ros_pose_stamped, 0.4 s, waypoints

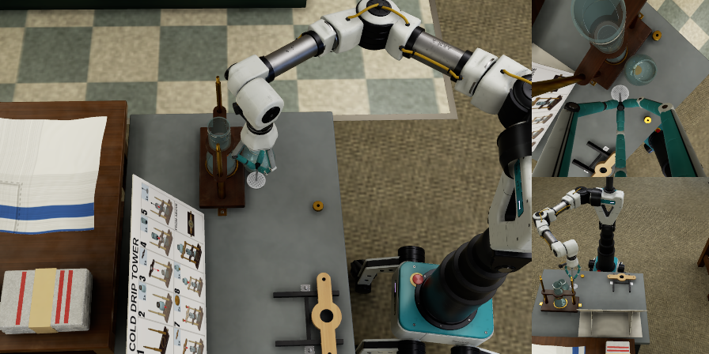R 617 -137 186, 1 0 -100, -96 -26 -1, 8, tips 0 -10 198, 10 6 199, -8 5 199. Camera 561 590 1614, 2 -44 -90, -99 -10 3
pose: {position: {x: 0.6167, y: -0.1373, z: 0.1862}, orientation: {x: -0.795, y: 0.607, z: -0.004, w: 0.001}}
gripper: {position: 0.0082}
thumb: {thumb_x: 0.0000, thumb_y: -0.0103, thumb_z: 0.1984}
index: {index_x: 0.0097, index_y: 0.0057, index_z: 0.1985}
middle: {middle_x: -0.0085, middle_y: 0.0052, middle_z: 0.1987}

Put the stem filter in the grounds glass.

pose: {position: {x: 0.6465, y: -0.1661, z: 0.2956}, orientation: {x: -0.795, y: 0.607, z: -0.003, w: 0.000}}
gripper: {position: 0.0129}
thumb: {thumb_x: 0.0000, thumb_y: 0.0076, thumb_z: 0.1916}
index: {index_x: -0.0122, index_y: -0.0083, index_z: 0.1876}
middle: {middle_x: 0.0135, middle_y: -0.0088, middle_z: 0.1887}
